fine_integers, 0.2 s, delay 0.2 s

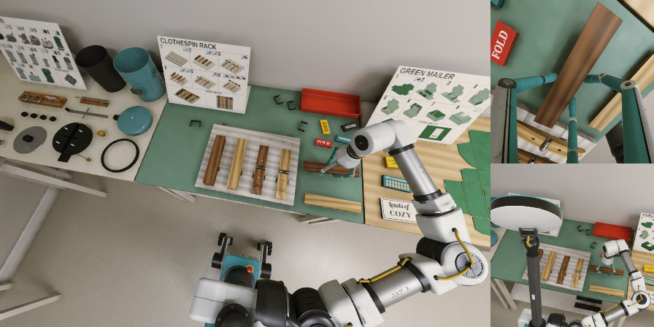R 600 -309 871, 0 0 -100, -100 -4 0, 52, tips 0 -38 199, 25 16 199, -25 15 199. Base. Camera 279 1 1635, 35 7 -93, 18 -98 -1
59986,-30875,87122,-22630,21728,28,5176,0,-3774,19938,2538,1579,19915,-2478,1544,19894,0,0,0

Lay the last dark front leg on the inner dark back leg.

58385,-19452,89480,-28083,13981,32,3693,0,-2787,19733,2576,1006,19844,-2179,756,19762,-2,-7,-4
